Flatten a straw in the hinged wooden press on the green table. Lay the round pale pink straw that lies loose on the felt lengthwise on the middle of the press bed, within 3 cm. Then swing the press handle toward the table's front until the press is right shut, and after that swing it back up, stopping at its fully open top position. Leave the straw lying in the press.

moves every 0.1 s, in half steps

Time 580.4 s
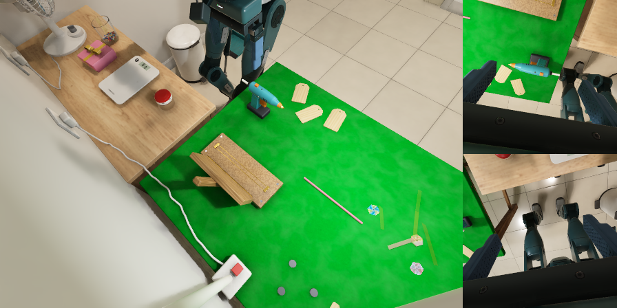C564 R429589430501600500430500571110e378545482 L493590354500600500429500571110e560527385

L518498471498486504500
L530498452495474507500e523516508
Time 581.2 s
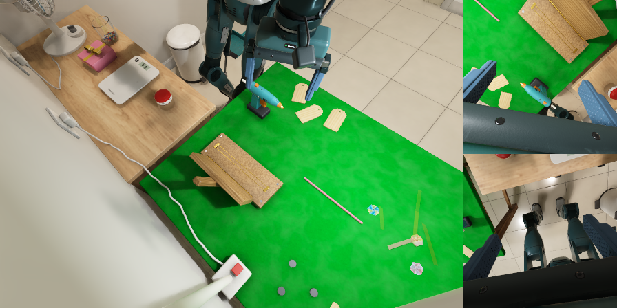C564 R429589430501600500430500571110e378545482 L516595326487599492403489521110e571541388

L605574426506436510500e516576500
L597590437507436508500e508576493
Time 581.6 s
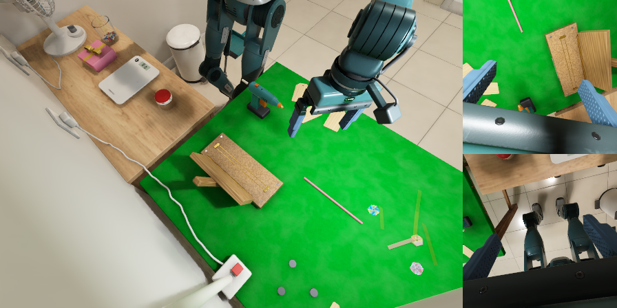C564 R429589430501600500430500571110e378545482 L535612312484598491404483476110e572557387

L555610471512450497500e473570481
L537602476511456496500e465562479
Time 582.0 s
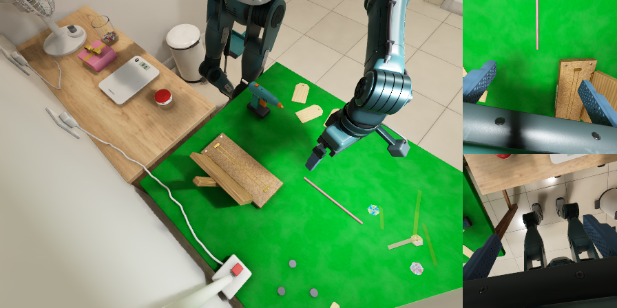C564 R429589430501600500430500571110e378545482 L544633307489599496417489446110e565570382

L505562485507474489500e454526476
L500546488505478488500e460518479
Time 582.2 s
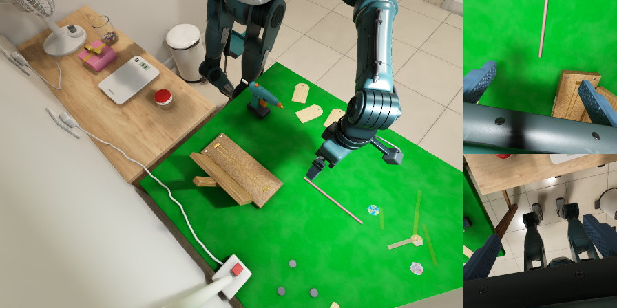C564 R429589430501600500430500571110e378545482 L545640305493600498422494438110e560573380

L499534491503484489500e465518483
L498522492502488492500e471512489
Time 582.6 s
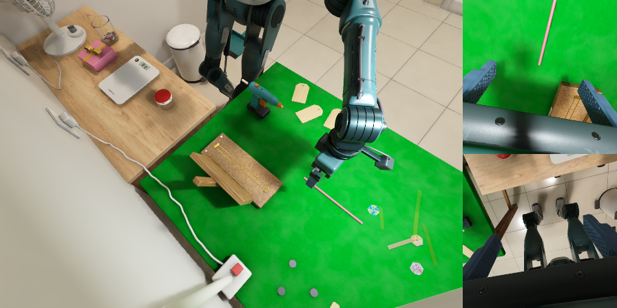C564 R429589430501600500430500571110e378545482 L544645304499600500428500430110e553576377

L499502498499498498500
hold
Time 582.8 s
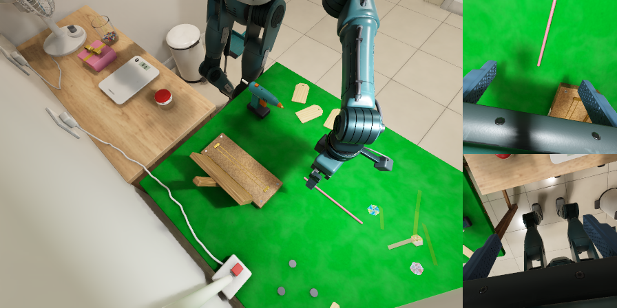C564 R429589430501600500430500571110e378545482 L544646303500600500429500430110e553576377

L500500500
hold
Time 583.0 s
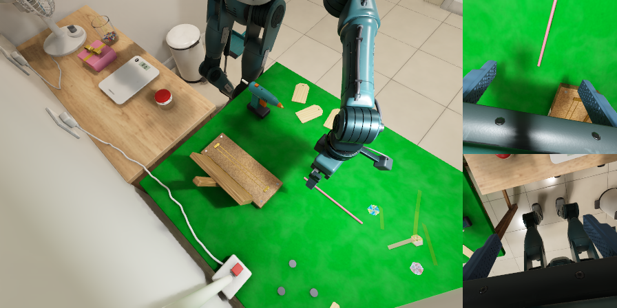C564 R429589430501600500430500571110e378545482 L544646303500600500429500430110e553576377

L500502500500500500491
L500508500499500498500
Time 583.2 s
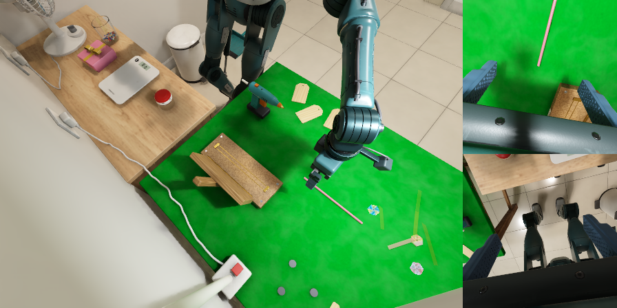C564 R429589430501600500430500571110e378545482 L544646303500600500429500430105e553576377

L498516501498500497481
L496524500495502496500
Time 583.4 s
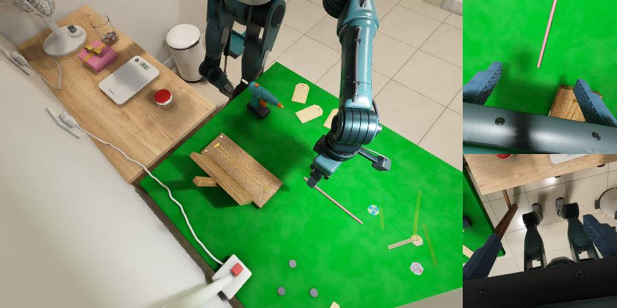C564 R429589430501600500430500571110e378545482 L544647303501600499429500430092e553576377

L496528500494502494477
L496532500493500492500
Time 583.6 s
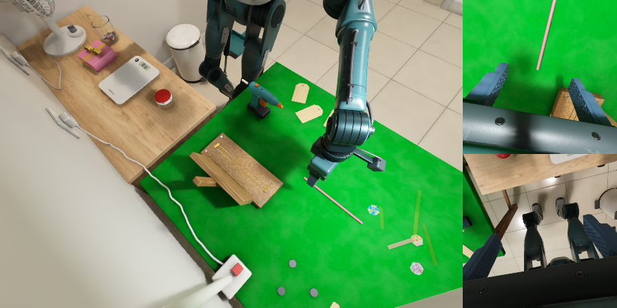C564 R429589430501600500430500571110e378545482 L544650304503600497428500430077e553577377

L494534501492500493475
L497534502492500493500
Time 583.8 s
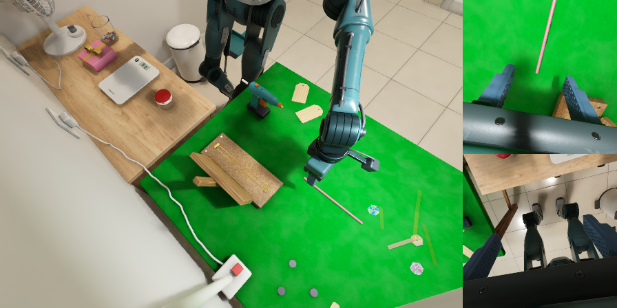C564 R429589430501600500430500571110e378545482 L543654304506600494428500430061e554578378

L498532501493500492475
L497534499493500492500
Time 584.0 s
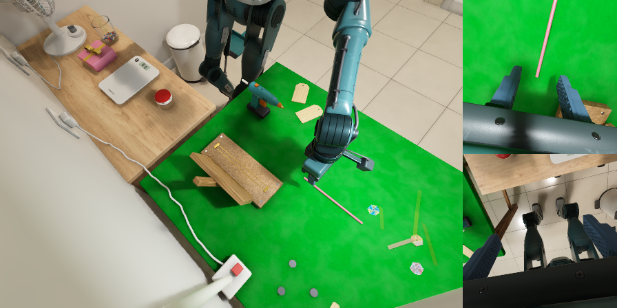C564 R429589430501600500430500571110e378545482 L543657304508599492428500430044e554579378

L496538500493502492484
L496546500492502493500
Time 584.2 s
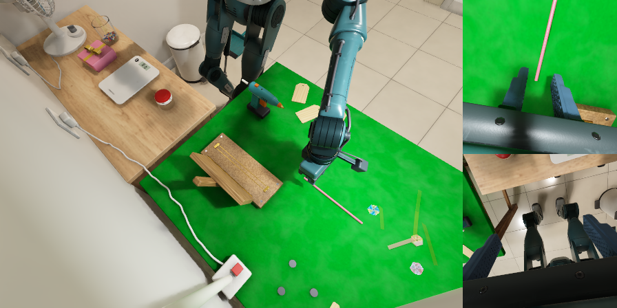C564 R429589430501600500430500571110e378545482 L542661304511599489428500431027e553581379

L497552499492500493500
L498552501494500494500
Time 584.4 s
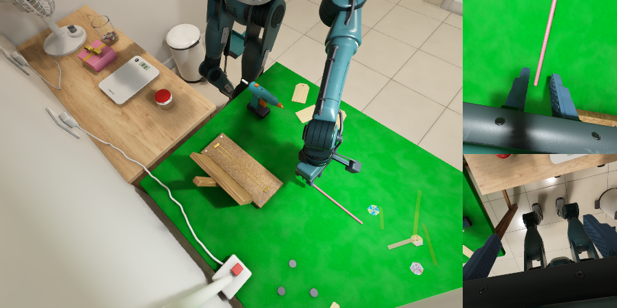C564 R429589430501600500430500571110e378545482 L542667304513598486428500431028e552584379

L498546501
L498536501
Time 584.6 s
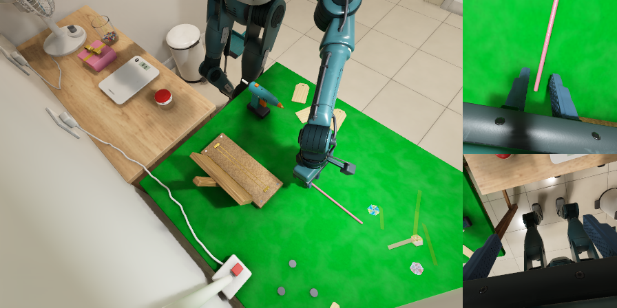C564 R429589430501600500430500571110e378545482 L542672304515598485428500431028e549586379

L500526500
hold
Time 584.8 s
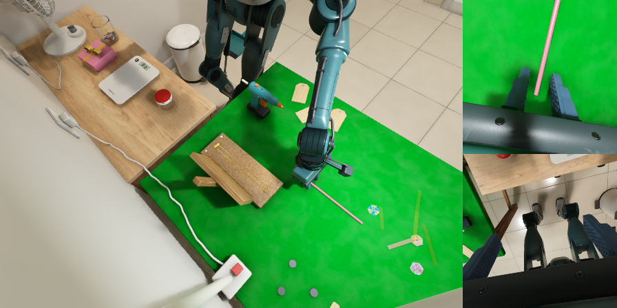C564 R429589430501600500430500571110e378545482 L542674304515598485428500431028e547588379

L500508500
hold
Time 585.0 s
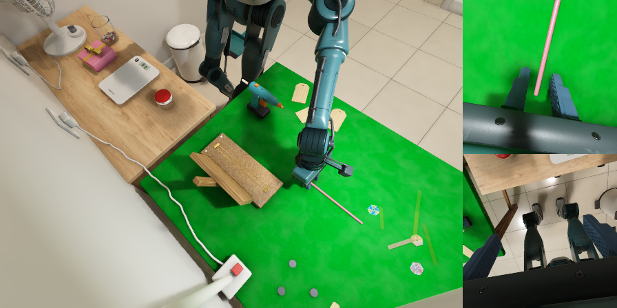C564 R429589430501600500430500571110e378545482 L542674304515598485428500431028e547588379

hold
L500504500500500500488
L500500500500500500472
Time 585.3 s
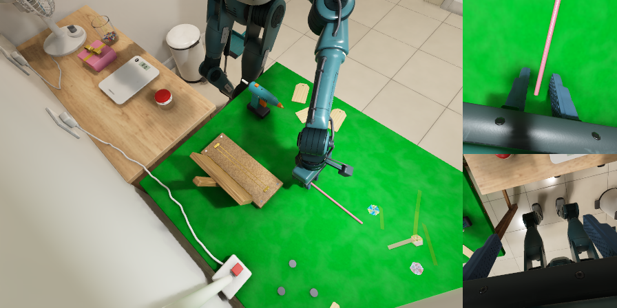C564 R429589430501600500430500571110e378546482 L542674304515598485428500431024e547588379

hold
hold
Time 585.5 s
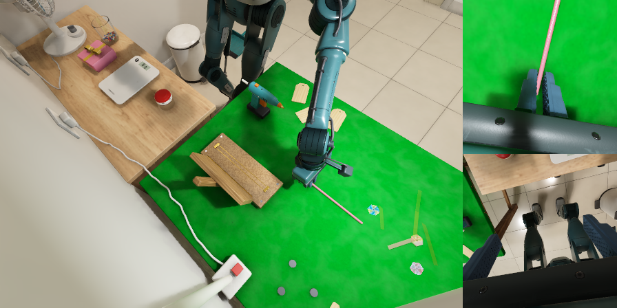C564 R429589430501600500430500571110e378546482 L541674304515598485428500431005e547588379

hold
L499494498
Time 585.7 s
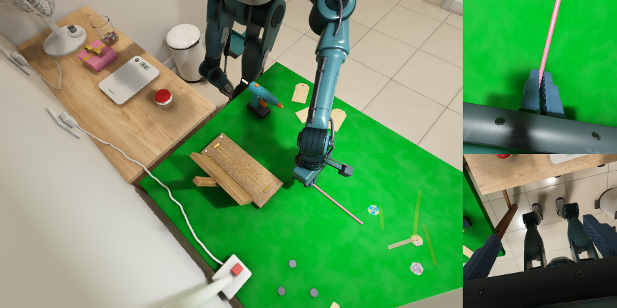C564 R429589430501600500430500571110e378546482 L542674304515598485428500431004e547588379

L497474499
L494450501
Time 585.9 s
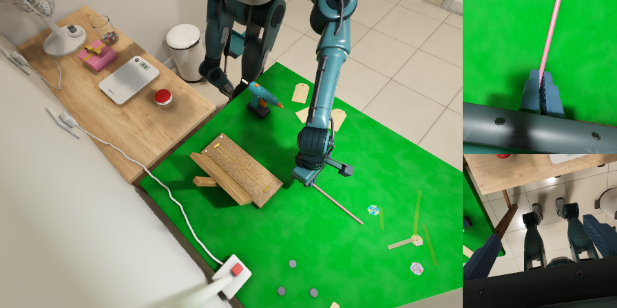C564 R429589430501600500430500571110e378545482 L541672304515598485428500431004e549587379

L476430511
L450422522499500503500
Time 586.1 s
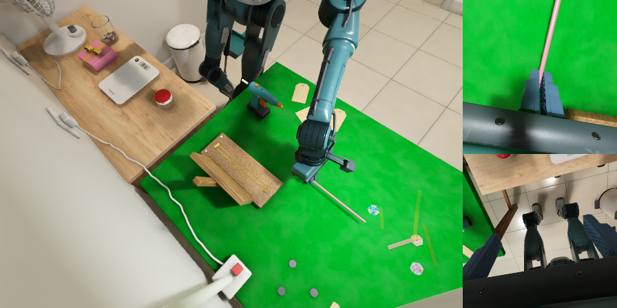C564 R429589430501600500430500571110e378545482 L539665305515598485428500431004e553583379

L424438532
L406462541499500503500e508480498
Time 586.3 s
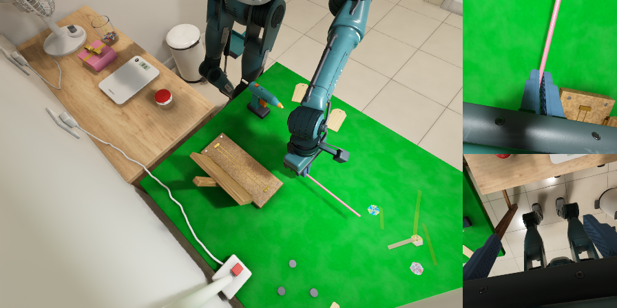C564 R429589430501600500430500571110e378545482 L532658308514598484428499431004e557579380

L394482545499498503500e492494493
L394490545498498504500
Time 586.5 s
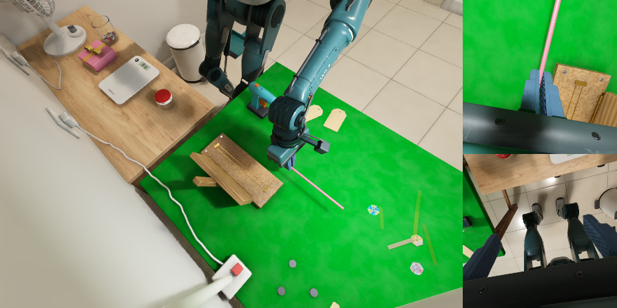C564 R429589430501600500430500571110e378545482 L521656313513598483428498430004e557578379

L395494547
L394492545498500504500
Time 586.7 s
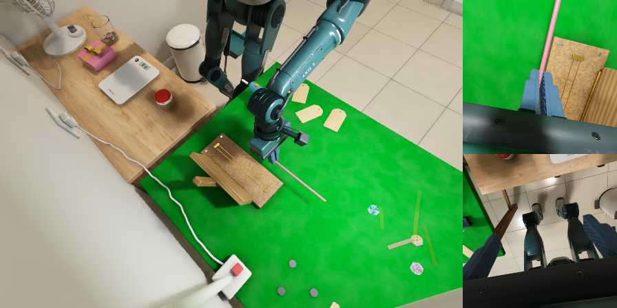C564 R429589430501600501430500571110e378546482 L511655318512598483429497430004e554579379

L394494545
L394496545498500504500
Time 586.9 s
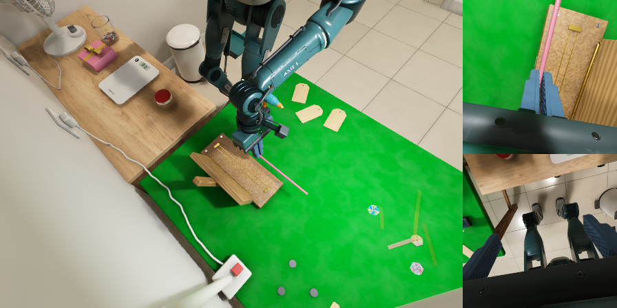C564 R429589430501600500430500571110e378545482 L500654323511598482429495430004e551581378

L397500546
L402502543
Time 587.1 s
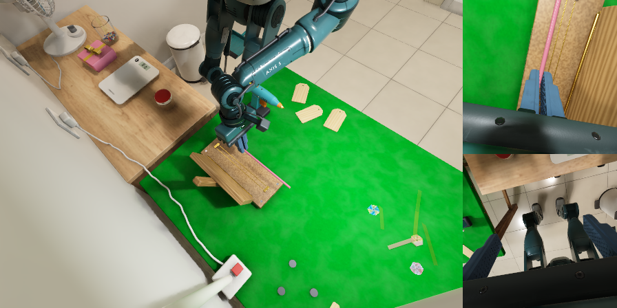C564 R429589430501600500430500571110e378545482 L489654327510598481429494430004e546584377

L422504533498500501500
L445504525
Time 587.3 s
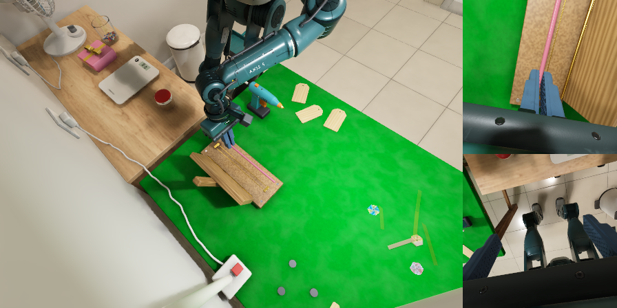C564 R429589430501600500430500571110e378545482 L480654331510598481429493430004e540587376

L473502513
L490500503
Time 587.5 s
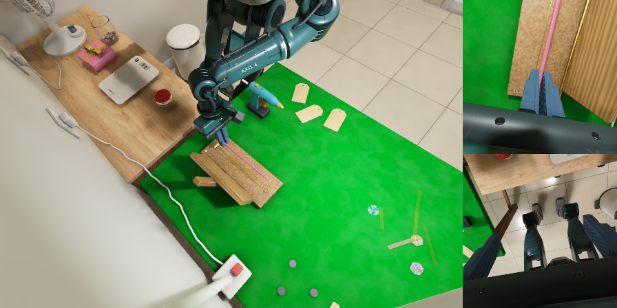C564 R429589430501600500430500571110e378545482 L476654333510598480429493430004e538588376

Le498492497
hold
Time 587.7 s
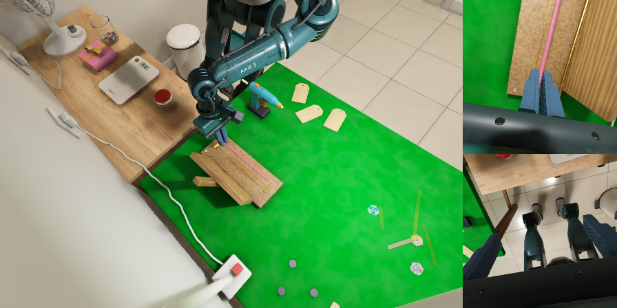C564 R429589430501600500430500571110e378545482 L476654333510598480429493430004e538588376

hold
L496526498
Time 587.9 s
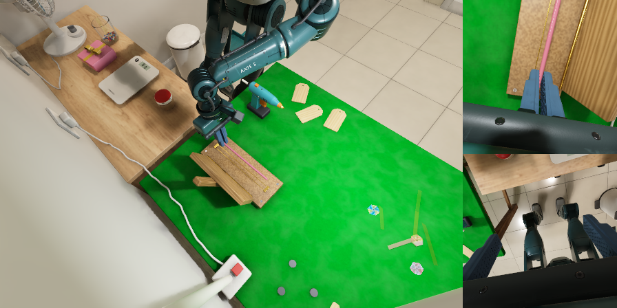C564 R429589430501600500430500571110e378545482 L476654333510598480429493430005e538587376

L494550494
L493562495500502500500
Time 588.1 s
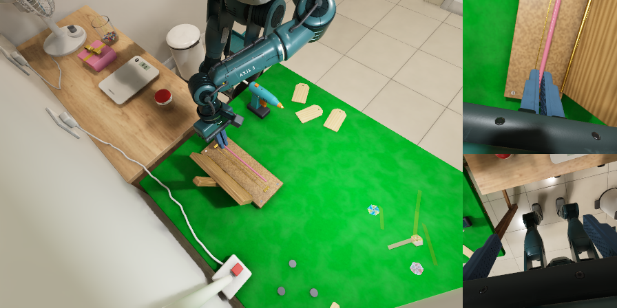C564 R429589430501600500430500571110e378545482 L476659332510598480429493430004e536589376

L495558496500502500500
L497544499
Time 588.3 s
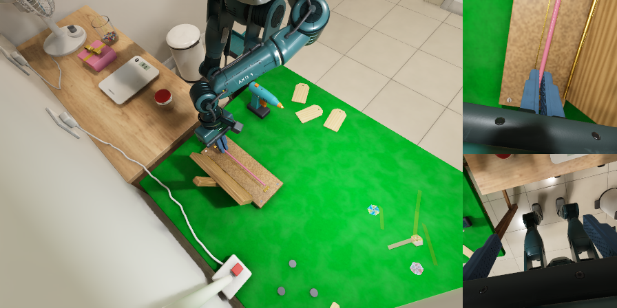C564 R429589430501600500430500571110e378545482 L475665332510598481428493431005e534592377

L500532500
L500516500
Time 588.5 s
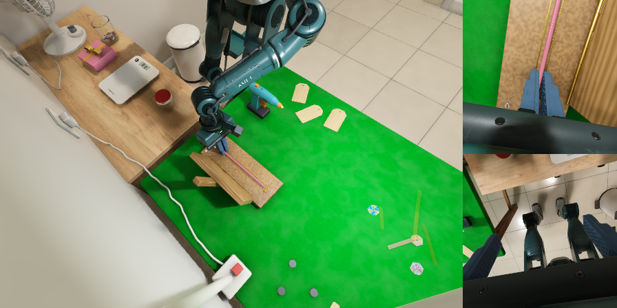C564 R429589430501600500430500571110e378545482 L475668332510598480428493431005e533593377

L500512500
hold
hold
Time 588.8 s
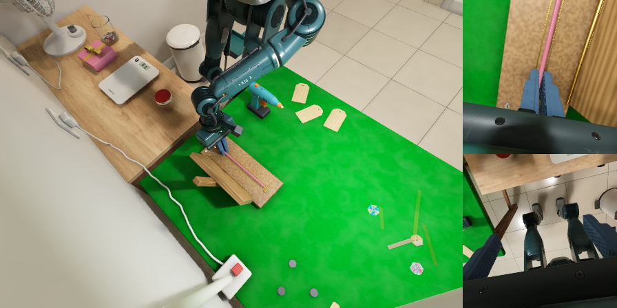C564 R429589430501600500430500571110e378545482 L475668332510598480428493431005e533593377

L500504500500500500510
L500500500500500500515
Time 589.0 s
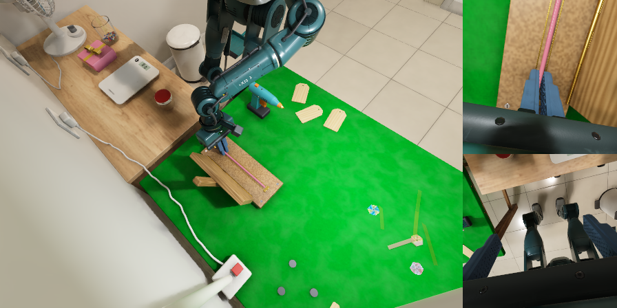C564 R429589430501600500430500571110e378545482 L475668332510598480428493431005e533593377

L500498500
hold
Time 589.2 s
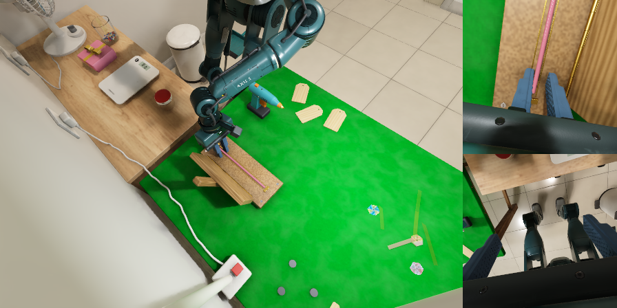C564 R429589430501600501430500571110e378545482 L474668331510598480428493431019e533593377

hold
L500496500
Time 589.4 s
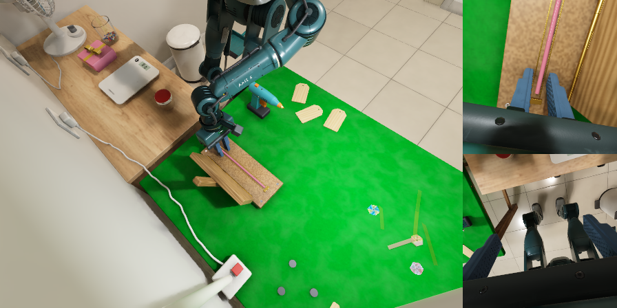C564 R429589430501600500430500571110e378545482 L475668332510598480428493431020e533593377

L501476502
L504454502500504500511
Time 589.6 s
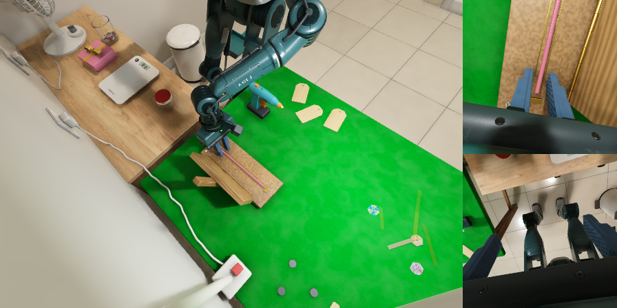C564 R429589430501600500430500571110e378545482 L475666332510598480428493431020e534593377

L503440498496524500500
L502440492490544499518
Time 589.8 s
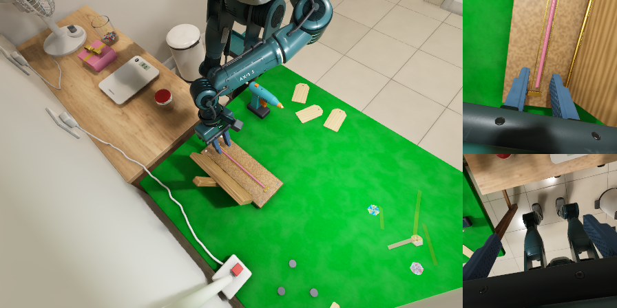C564 R429589430501600500430500571110e378545482 L476660332508597479424492436031e537590377

L501440486486556496500
L500440477486560496514
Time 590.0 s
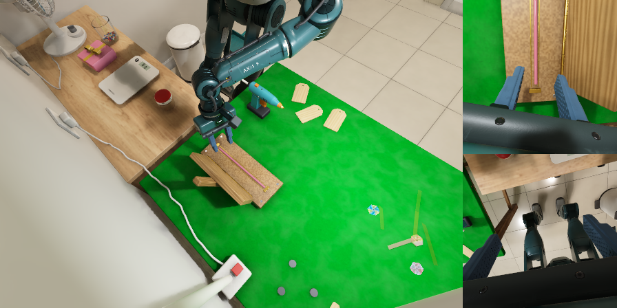C564 R429589430501600500430500571110e378545482 L476654331504596473413490452042e541587376

L498444469486562496500e531462494
L497450463486562496510
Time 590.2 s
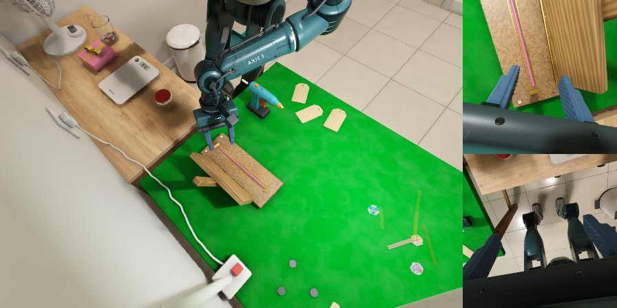C564 R429589430501600500430500571110e378546482 L475648327499595467404490474053e544583376

L496454454486562496500
L496458449487560498500
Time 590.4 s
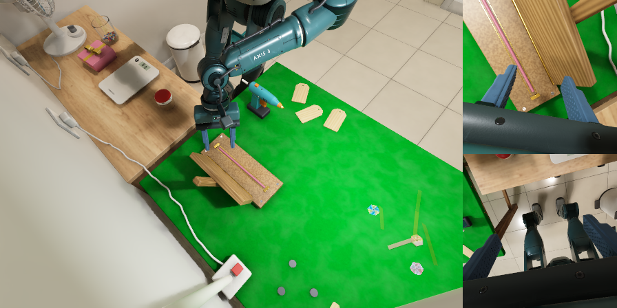C564 R429589430501600500430500571110e378546482 L475643323492593464401490497060e546580375

L495464447486560496500
L492468447485562497500
